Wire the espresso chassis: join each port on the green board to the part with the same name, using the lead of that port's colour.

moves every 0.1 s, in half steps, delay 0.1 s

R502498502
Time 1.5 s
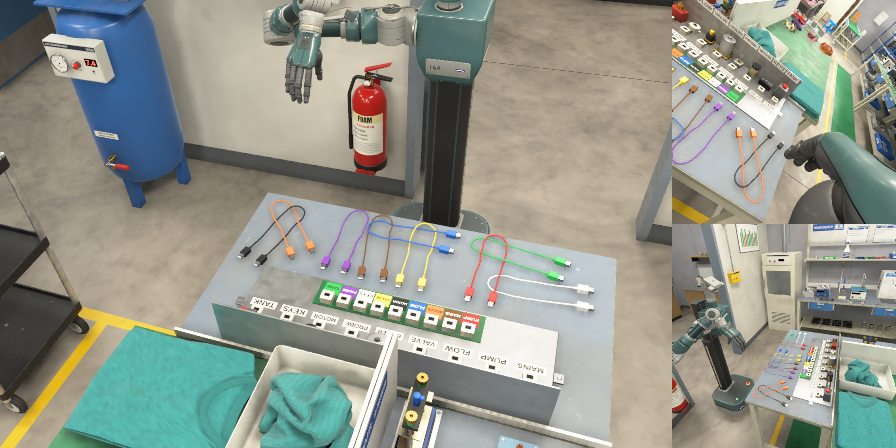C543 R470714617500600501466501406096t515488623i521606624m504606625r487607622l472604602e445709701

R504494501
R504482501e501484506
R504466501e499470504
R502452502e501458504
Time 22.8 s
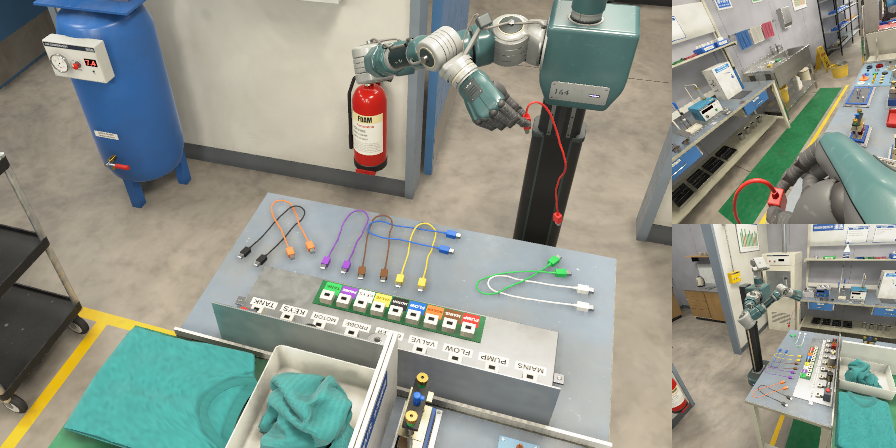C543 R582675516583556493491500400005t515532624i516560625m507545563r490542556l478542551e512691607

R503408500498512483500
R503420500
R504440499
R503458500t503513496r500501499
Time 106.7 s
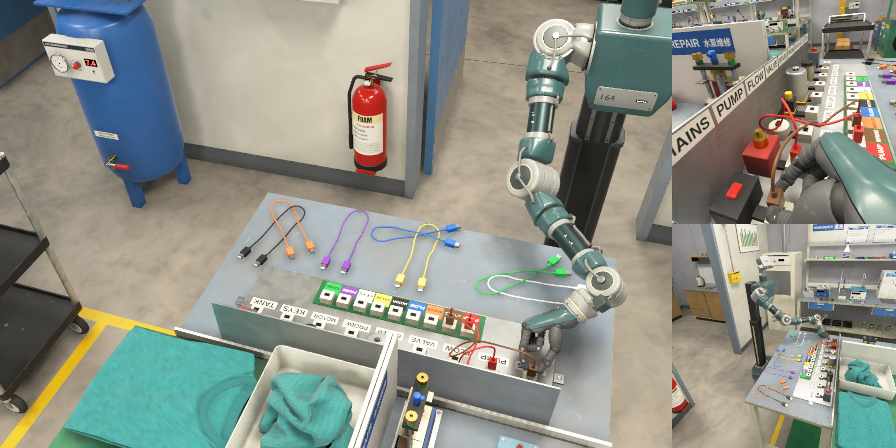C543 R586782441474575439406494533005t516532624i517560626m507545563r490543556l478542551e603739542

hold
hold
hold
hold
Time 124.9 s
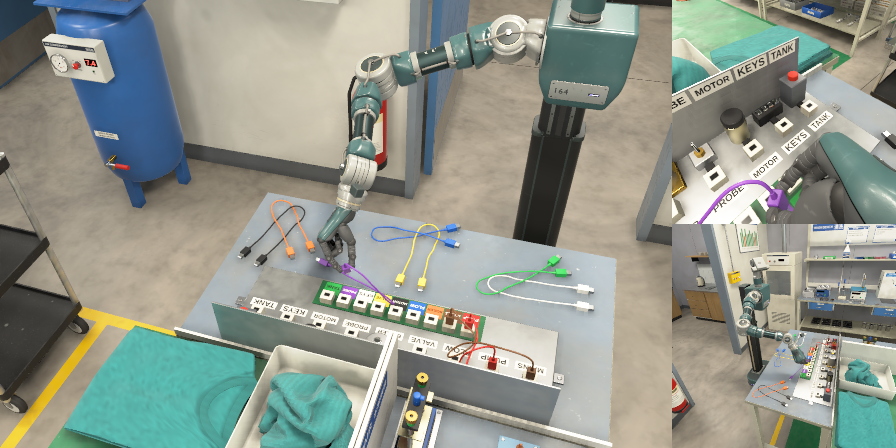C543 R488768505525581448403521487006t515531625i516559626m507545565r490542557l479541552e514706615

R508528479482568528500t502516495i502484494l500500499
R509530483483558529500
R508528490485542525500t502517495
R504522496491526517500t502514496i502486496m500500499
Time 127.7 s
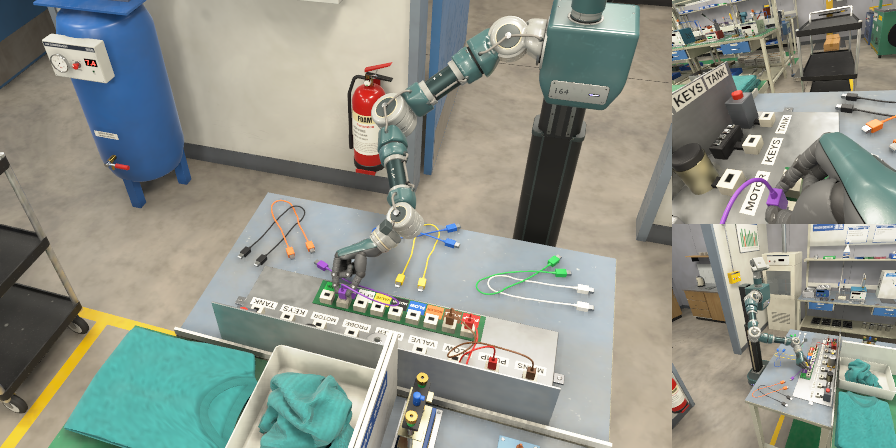C543 R487782500472571435407498537005t516532624i516558626m507545563r490543556l478541551e525728601

R504508504
hold
hold
R504506502
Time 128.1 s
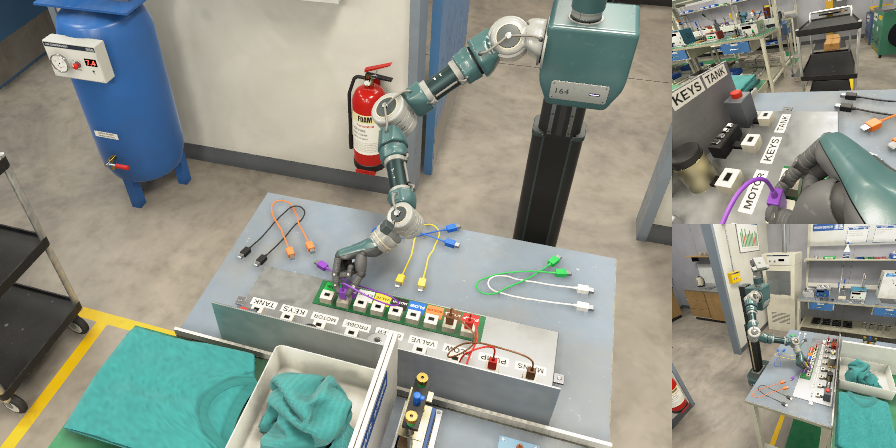C543 R487783500472571435407498537004t516532624i516559626m507545563r490543556l478541551e525728601

hold
Rt503534484i507465481
R504510502t504537482i508463478
R504512502t504538481i508462477
R503514503
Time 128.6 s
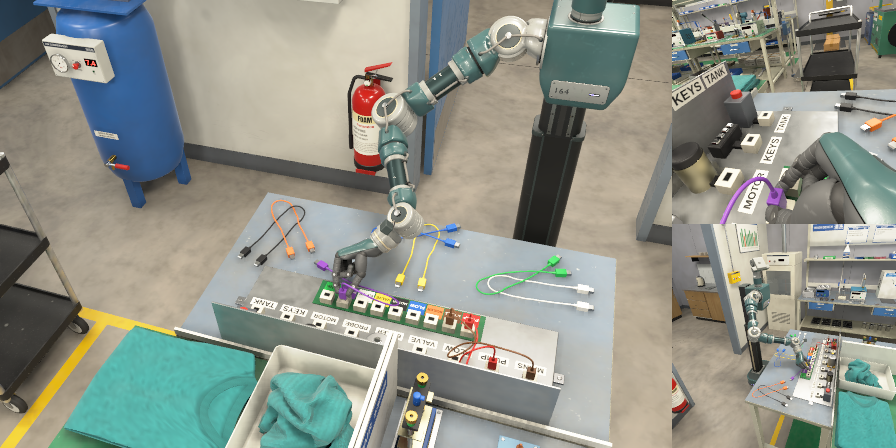C543 R487783500472571435407498537004t516533624i516559626m507545563r490543556l478541551e525728601

R504514502i508462478
R504514502
hold
hold
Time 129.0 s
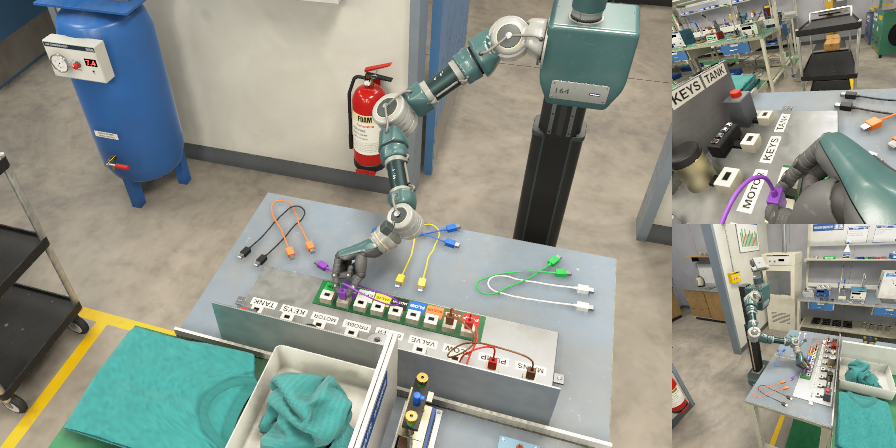C543 R487784501472570435407498537004t517533624i516559626m507545563r490543556l478541551e525728601

hold
R506518503500500503500
R507524505500500506500
R508528503501500507500t502537482i508462477
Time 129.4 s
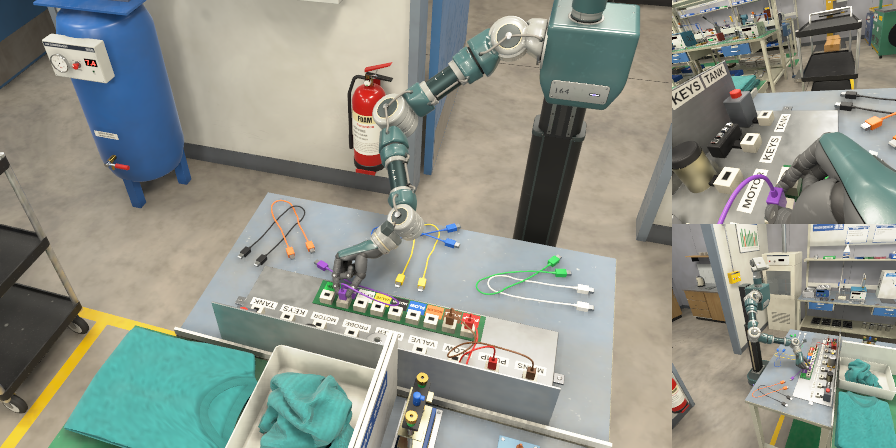C543 R487784501471569434407497537004t517533624i516559626m507545563r490543556l478541551e525729601

R508528503503500506500
R506530503506500503500t503538481i508462478
R506532503
R506532503506500500500
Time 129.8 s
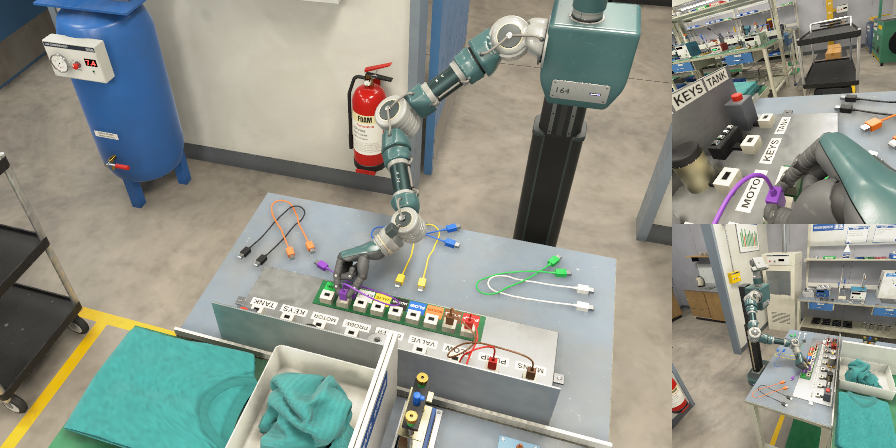C543 R487785501468568434407493537004t519533624i516559626m507545563r490543556l478541551e526730601

R506530503
hold
hold
R503512500
R503498497
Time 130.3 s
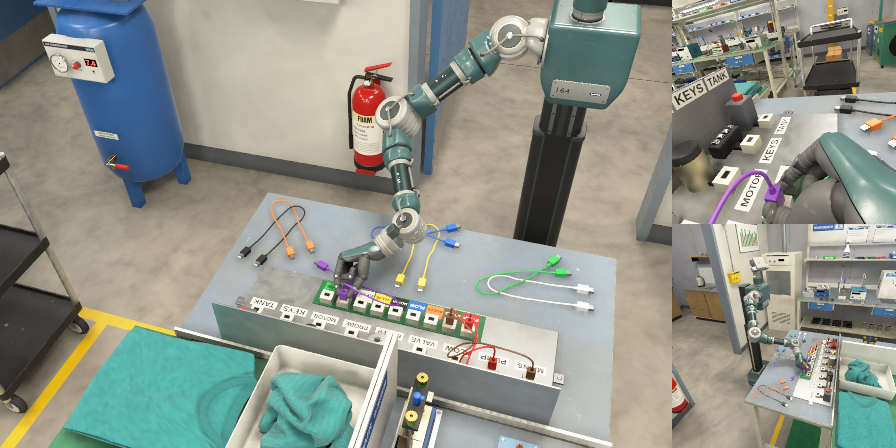C543 R488785501467568434407492537003t521534624i516559626m507545563r490543556l478541551e527730601

R503492497503502497500
R501490499
hold
R503492500
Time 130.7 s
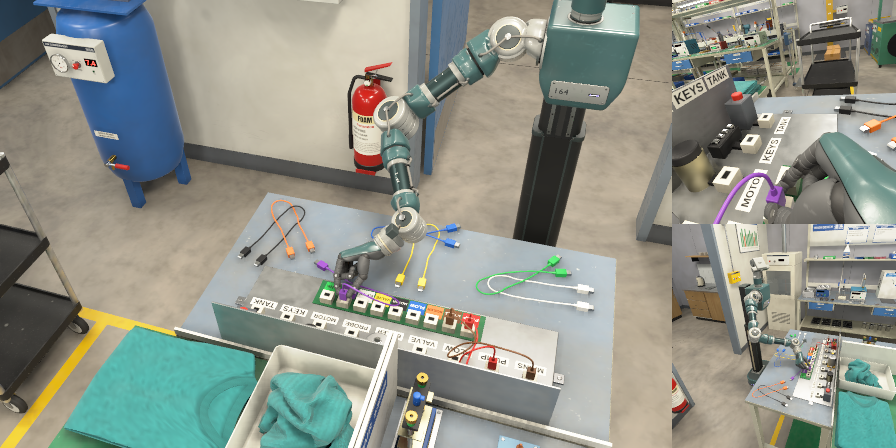C543 R487785501468569435408493537004t518534624i516559626m507545563r490543556l478541551e526730601

hold
hold
R503498503
hold
hold
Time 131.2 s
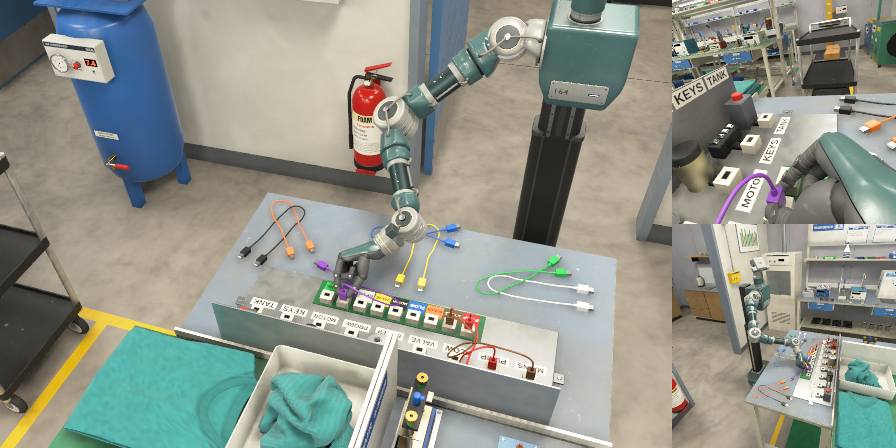C543 R487785501468569435408493537004t518534624i515560626m507545563r490543556l478541551e526730601

hold
Rt502524491i505475489
Rt500504499i501495499
Rt500499500i500501500
Rt500499500i500501500
R503498500t500499499i500501499
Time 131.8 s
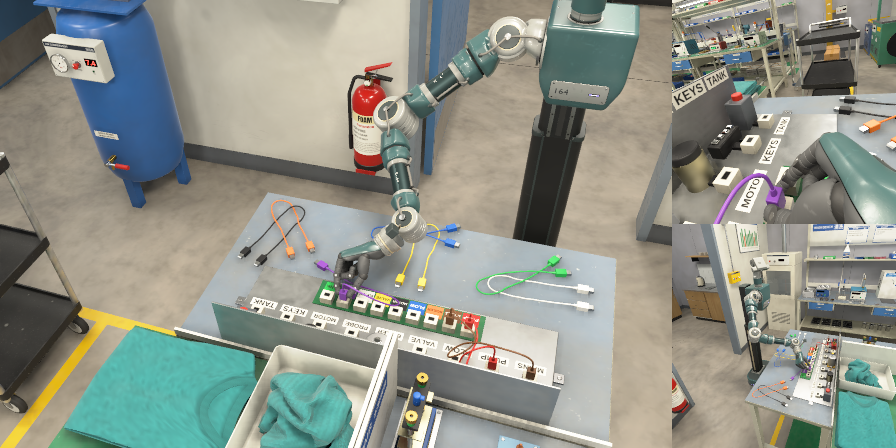C543 R488784501468569435408492537007t518531624i515562627m507545563r490543556l478541551e526730601

Rt500498499i500502499
Rt499494500i499507499m500499503r500499502l500499501
Rt498493500i499508499m500497504r500499504l500499503
Rt498496501i500505500m499499507r501497505l501497504
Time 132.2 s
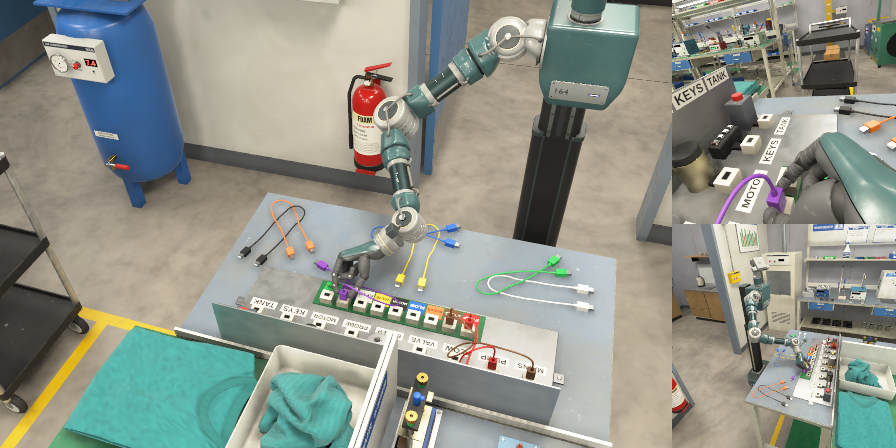C543 R487784501468569435408492538013t517527624i515566625m507544565r490542557l478541552e526730601

Rt498499500i500501500m499500504r500499506l501499505
R503496503t499501500i500499500m500501505r500500504
R504488507i500498500m500501505r500500504l500500502
R504480513499500499500r500500502l500500502
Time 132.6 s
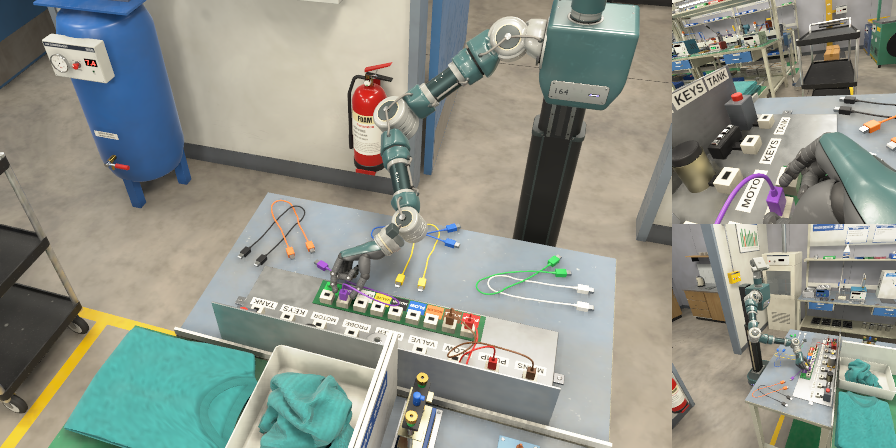C543 R488784501468569435408492538016t515525624i515569625m506543571r490541563l479539557e526730601

R503476519496500490500r500500502
R500474524499498484500m500500501l501500502
R496472528513492485500r500500501
R492474529532486484500t500496500i500504500
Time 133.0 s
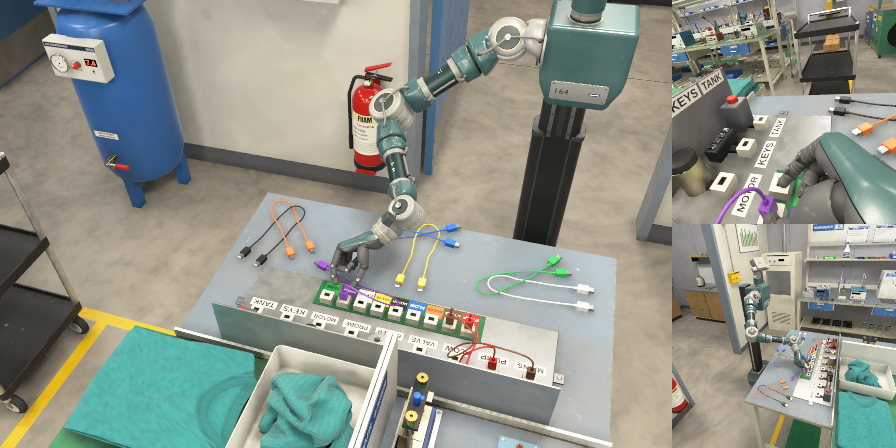C543 R488780505474571435407499537015t515525624i515568625m506544574r490541566l479539559e524727606

R489476529550478484500
R486482526563472483500
R486486526570468485500
R486490523571466489500e492470459
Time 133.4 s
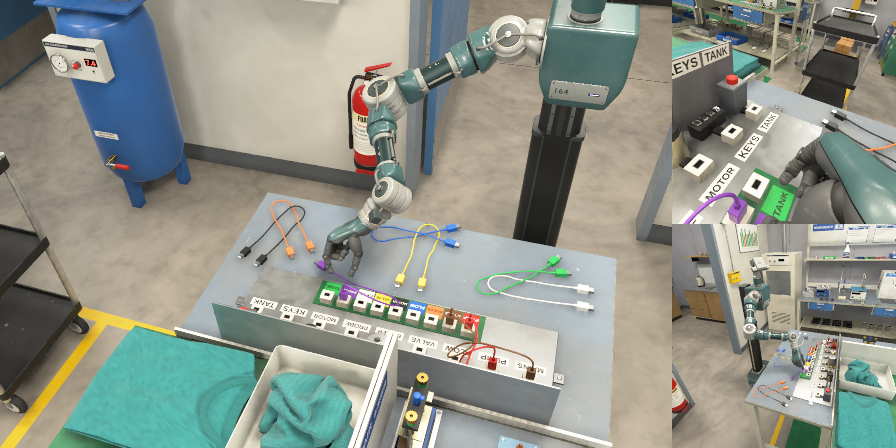C543 R485776511491592462402500521021t515522624i515572625m506544574r490541566l479539559e519718607

R486494523570464493500
R485498525568462497500
R486504526568460503500
R488508525568458509500
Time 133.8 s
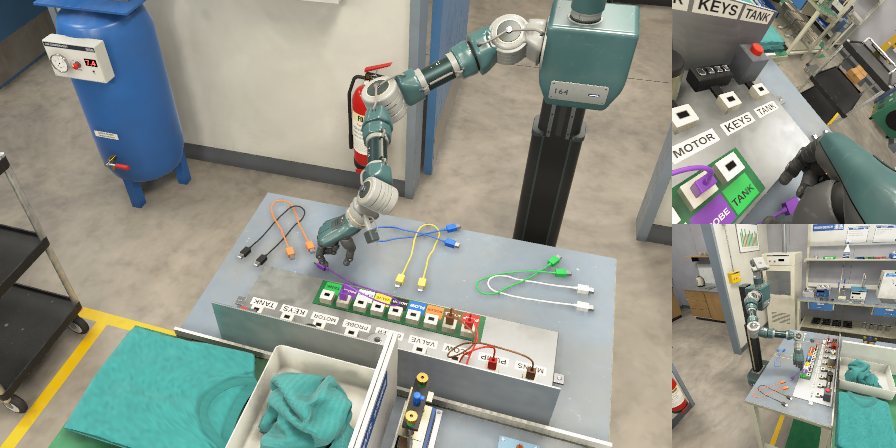C543 R482776518500600509400500496021t515522624i515572625m506544574r490541566l479539559e518714598

R489510524563456513500
R490512525559454517500
R492518527554450521500
R492520527549444523500
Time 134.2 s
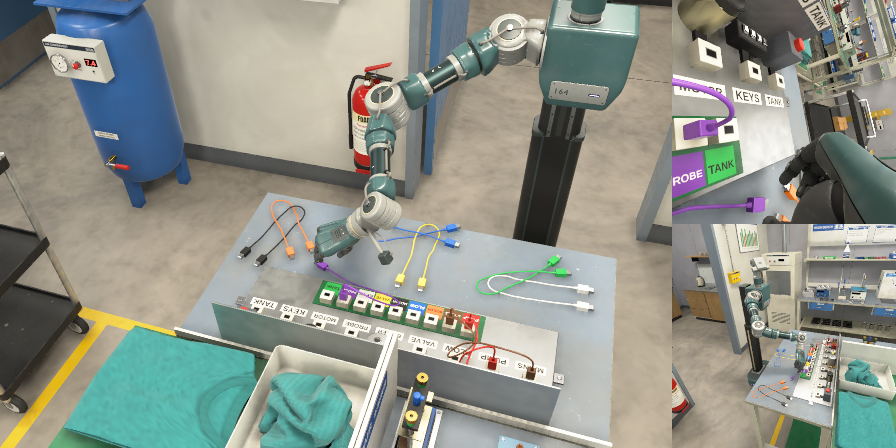C543 R479778524482586548406500465021t515522624i515572625m506544574r490541566l479539559e520713591

R495524527539440524500e492496527
R496526525527444521500e488492538
R499526520516454515500
R501522513507468507500
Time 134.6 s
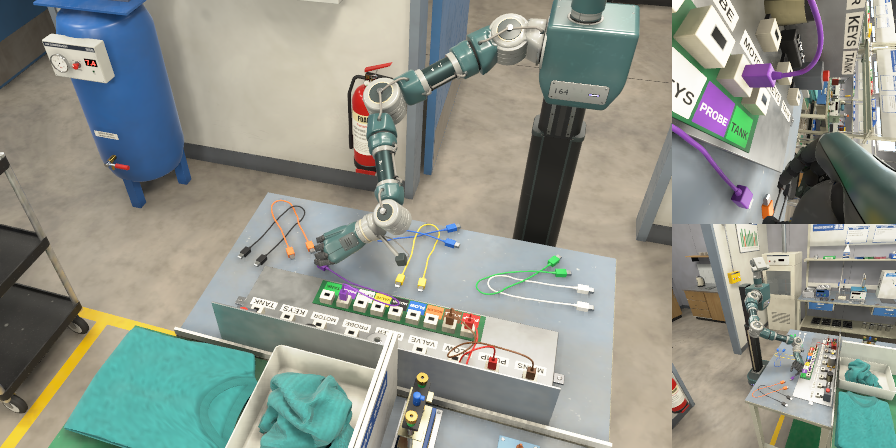C543 R476782529449567554428500431021t515522624i515572625m506544574r490541566l479539559e519713595

R501516507
R501510501500496500500
hold
hold
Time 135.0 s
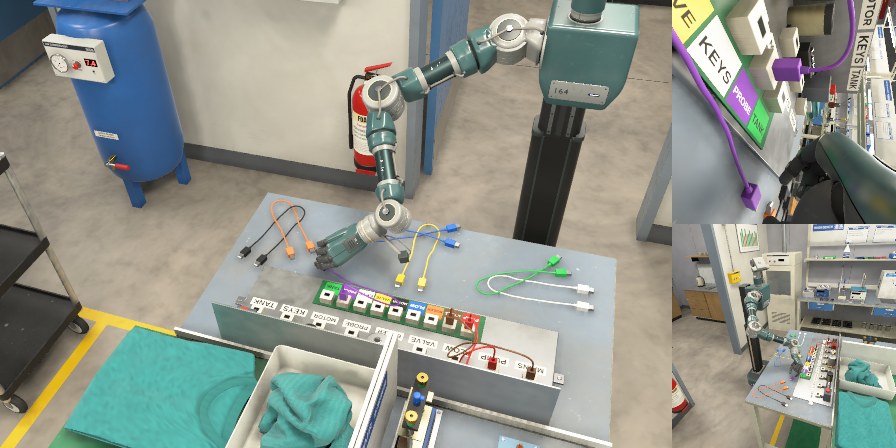C543 R475786530442565549435500424021t515522624i515572625m506544574r490541566l479539559e518713599

hold
hold
hold
R501496501
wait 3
R501508504499500499500
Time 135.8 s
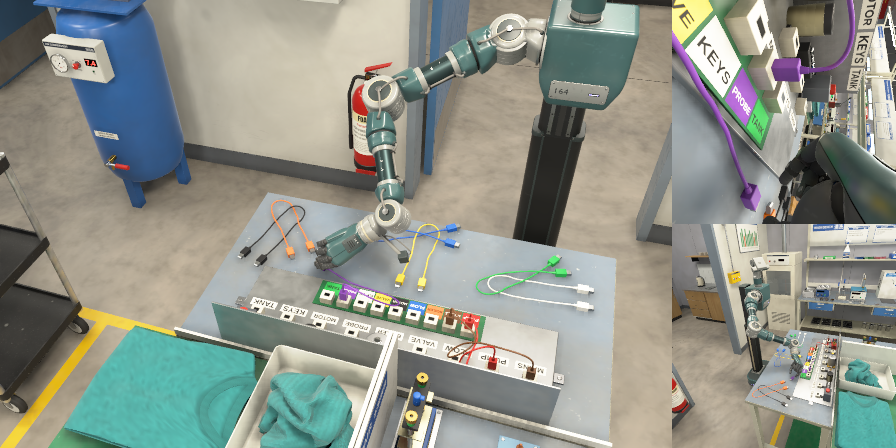C543 R475785530443565549435500424021t515522624i515572625m506544574r490541566l479539559e518713599

R500520506499498496500i500499500
R500528506t500505499i500495499m500500499r500500499
R501528501t500502500i500498500m499500500r500499500
R503524500t500504500i500496500m500500499
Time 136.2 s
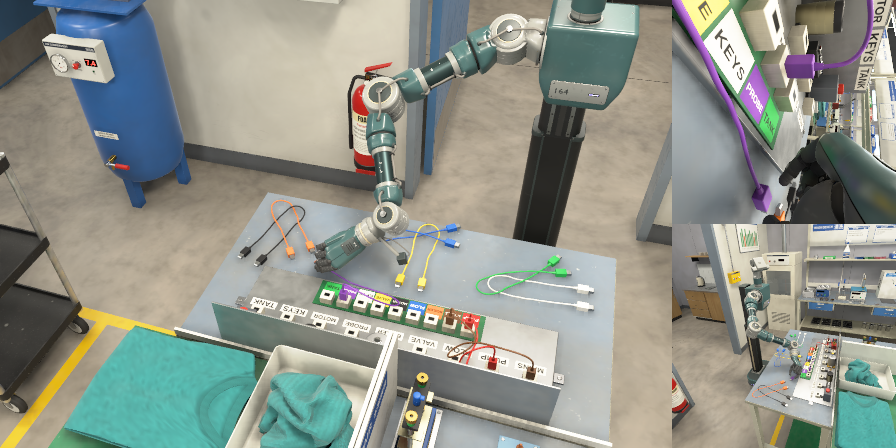C543 R475790531444567548436501423018t515524624i515569625m506544574r490541566l479539559e518714599

R503516500t500499501i500500501m500500501
R501508501t500501500i500498500
R503504503t500506499i501493498m500500499r500501499l500500499
Rt500501500i500499500m500501500r500501500l500500501
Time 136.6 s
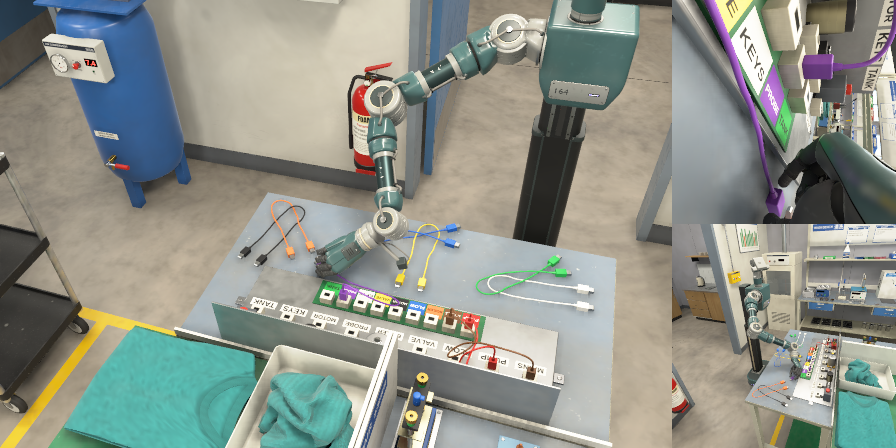C543 R475793531444567548436501423016t515525624i515568626m506543574r490540566l479539559e519716598

Rm500500501l500500501
R503498500t499500501i499501501m500500501r500500501
Rt500504500i500495500
Rt500505500
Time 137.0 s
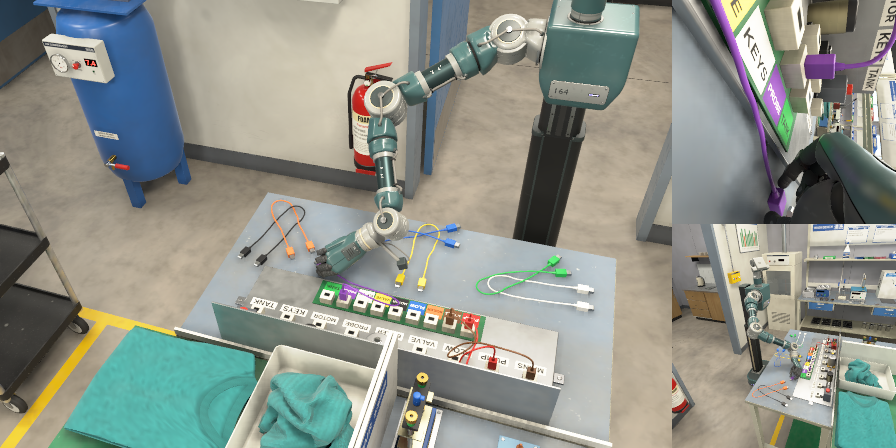C543 R475793531444567548436501423014t515527624i515567626m506544574r490540566l479539560e519716598

Rt500505500i500494500l500500499
Rt500504500i501494500
Rt500504500i501494500
Rt500504499i500495498r500500499
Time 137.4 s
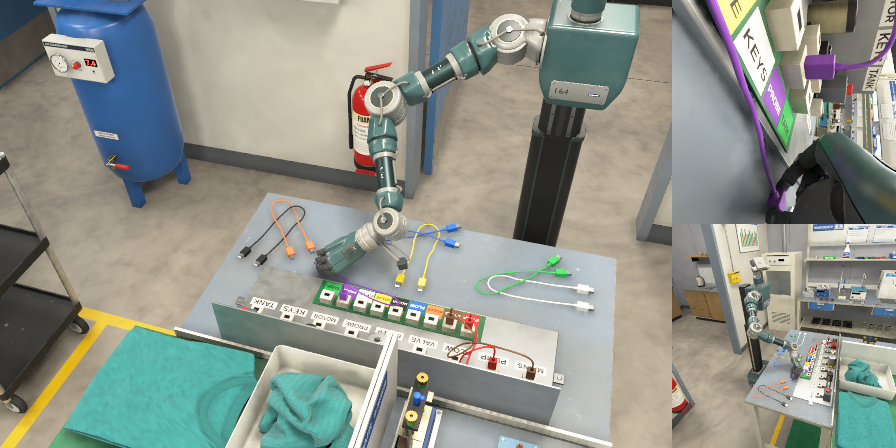C543 R475793531443567548436501423007t515531625i516561626m506544574r490540566l479539559e519716598

Rt501509497i501491496m500500497r500500497l500501498
Rt501513496i502487495l501500497
Rt501513496i502488496m500500497r500500497l501501497
Rt501513496i502488496m500500497r500500497l501501498
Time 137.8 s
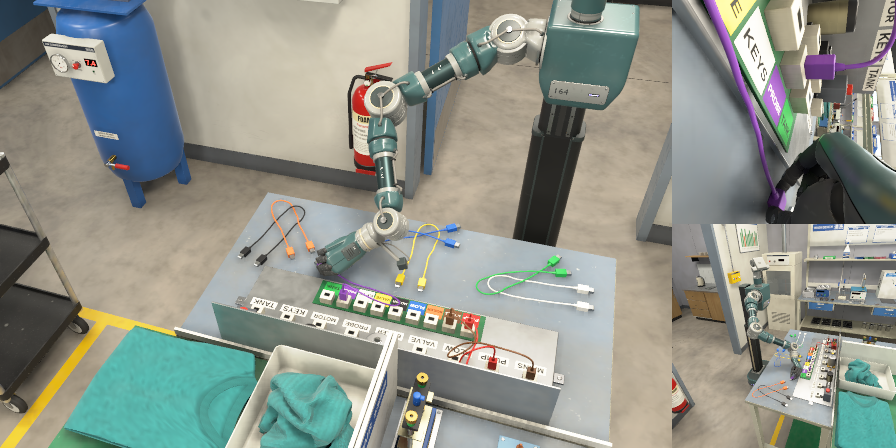C543 R475793531444567548436501423005t515532624i516560625m506544572r490540563l479539557e519716598

Rm500500497r500500497l500500498
Rm500500497r500500497l500500498
R501494501
R500474497t501514496i502486496m500500497r500500497l500501498
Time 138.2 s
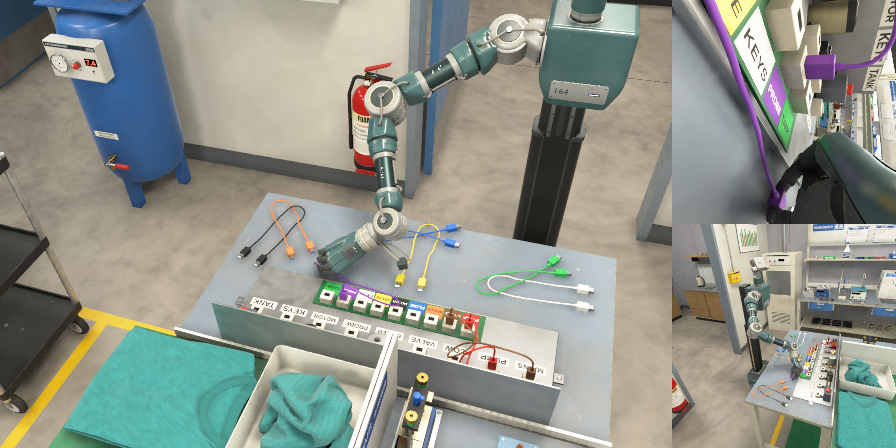C543 R475793531444567548436501423005t515532624i516560625m507544568r490540560l479540554e519716598

R500446492m500500497l500501498
R498406483496502498500i502486495m500500497r500501498l500501498
R497378473493506495500m500500497r499501498l500501498e483454508
R492360464489510491500e483448496
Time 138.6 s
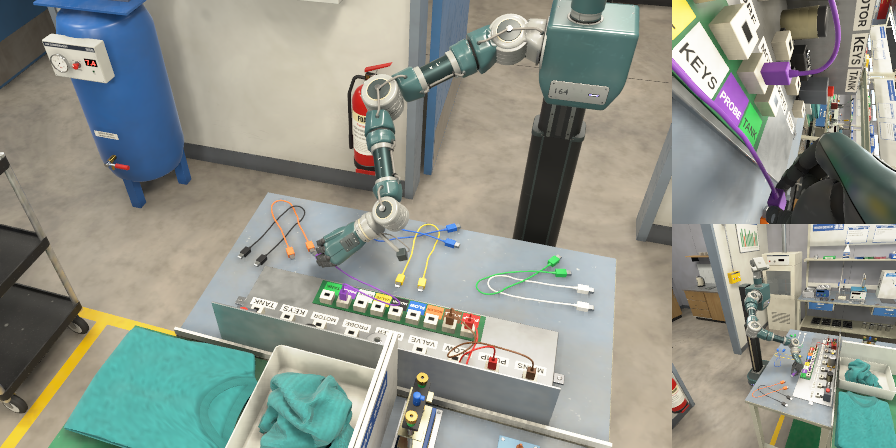C543 R474780528444568548435500424005t515532624i516559626m507544565r490541558l478541552e518712600

R491362457486514485500e489454485
R488362454480520481500m500501499r500502499e494460476
R488364451476524476500e499464466
R487364447470526473500e502462455
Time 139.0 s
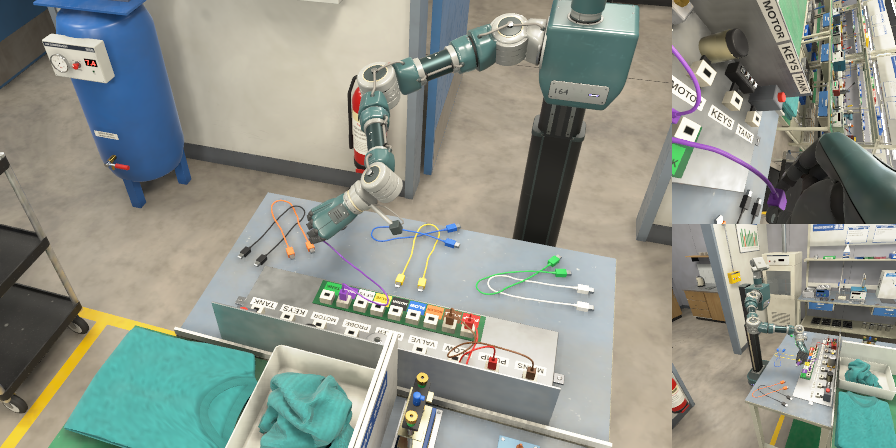C543 R472753519458579545427500432005t515532624i516559625m507545563r490542556l478542551e515703598

R487368444464530473500e507464445
R487374439456536473500e511462438
R490382436450540472500
R493404439446542474500
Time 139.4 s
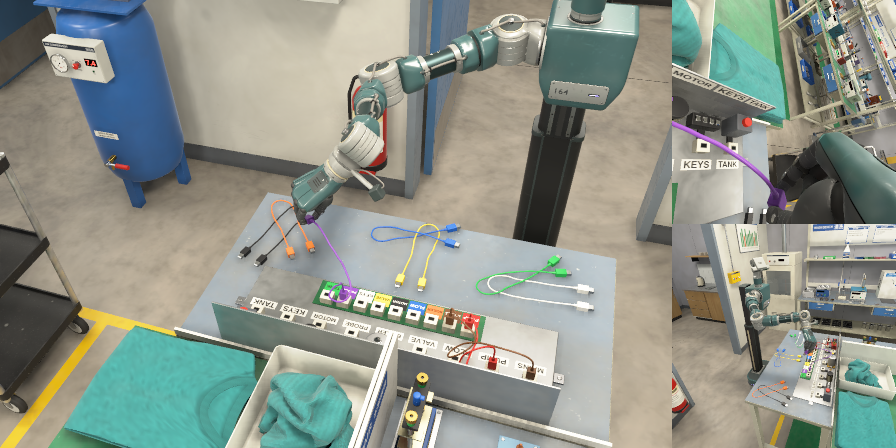C543 R470728506484595527413500451005t515532624i516559625m507545563r490543556l478542551e516695588

R500434446447542478500
R505470461457534485500
R508498471466526493500
R517534477468528494500
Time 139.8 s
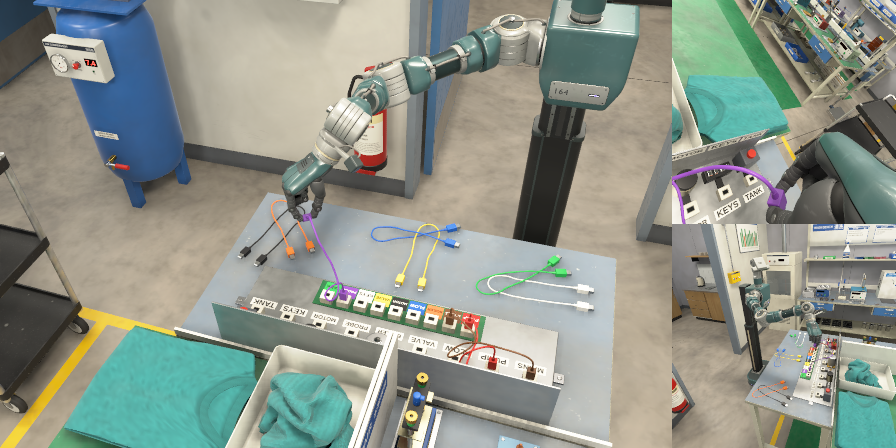C543 R470717494501600496403500475005t515532624i516559625m507545563r490543556l478542551e519691579

R527568476462532494500
R536602478458534495500
R541622479458536498500e503570533
R546630479460536501500
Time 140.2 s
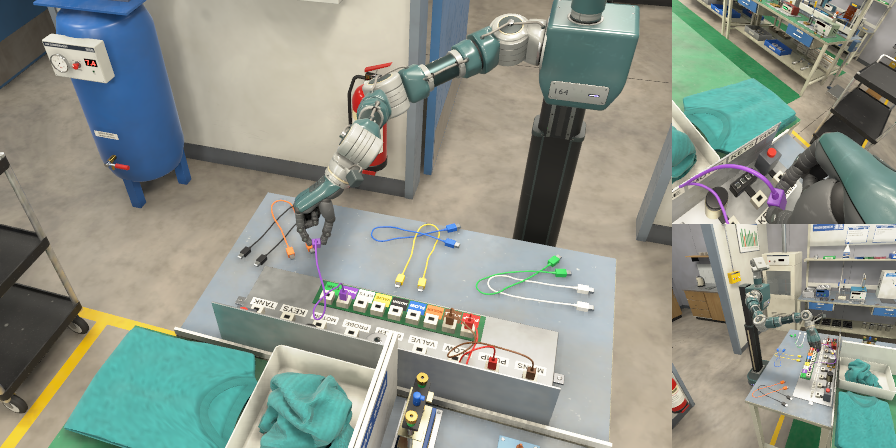C543 R476736487499594467400500501005t515532624i516559625m507545563r490543556l478542551e519704585

R552630477462534503500
R559628467459534505500
R560622459460536507500t502515495
R550604460469530507500e551564458
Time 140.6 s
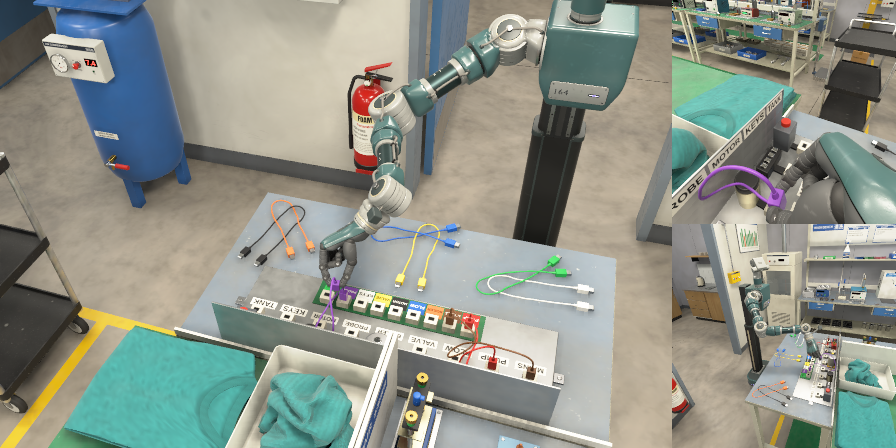C543 R485759481487583446402500522005t515532624i516559625m507545563r490543556l478542551e523716586

R537586466478520506500e546544458
R521560481
R510542491
R503518497
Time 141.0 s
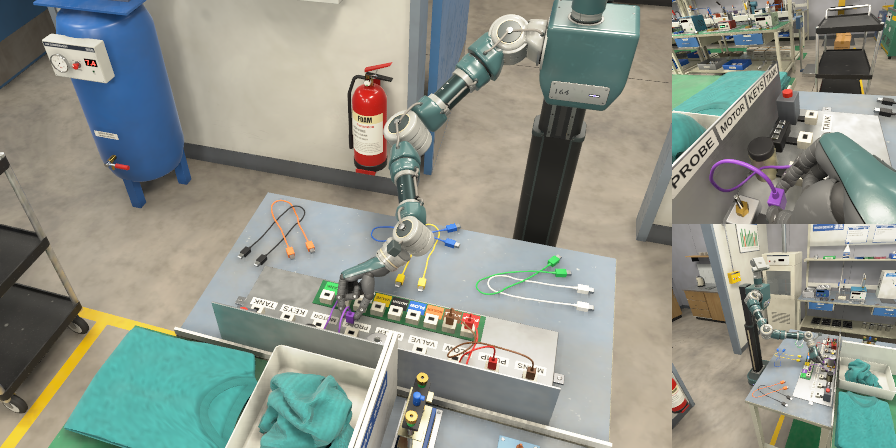C543 R491775475478575438406500534005t515532624i516560625m507545563r490543556l478542551e532726579

hold
hold
hold
R503504503499502501500
R503512503497502503500
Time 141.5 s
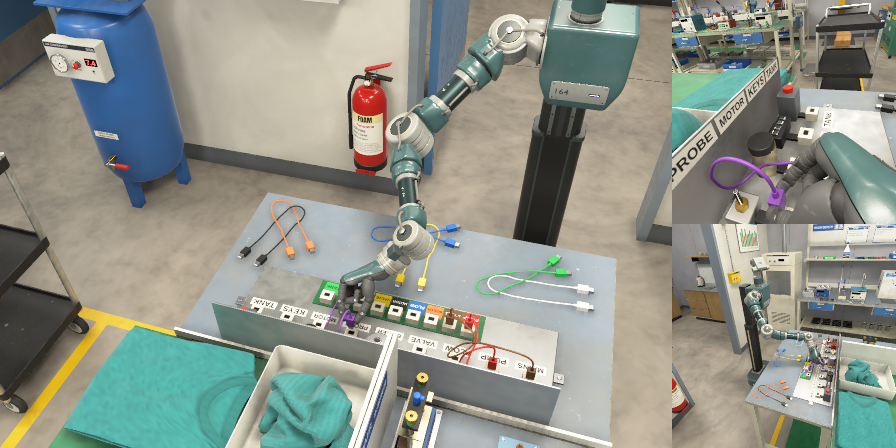C543 R491777475478575438406500534005t515532624i516560625m507545563r490543556l478542551e533727578

R503516503
R501512501
R503510500
R503510500
